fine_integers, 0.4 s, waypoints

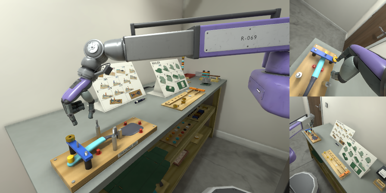R 662 387 138, -9 -9 -99, 37 92 -12, 18, tips 15 22 122, 15 73 123, 6 36 83, -8 31 78, -18 32 69. Base. Camera 282 664 358, 43 -84 -32, -89 -46 -1
66217,38668,13822,-5822,-30119,1639,1790,1457,2159,12199,1521,7329,12292,619,3567,8349,-825,3138,7794,-1807,3234,6931,0,0,0

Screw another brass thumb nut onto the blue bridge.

61749,25416,14045,-10931,-27026,6024,1778,1464,2170,12200,1508,7305,12290,604,3591,8627,-825,3143,7804,-1794,3276,7023,6,8,1
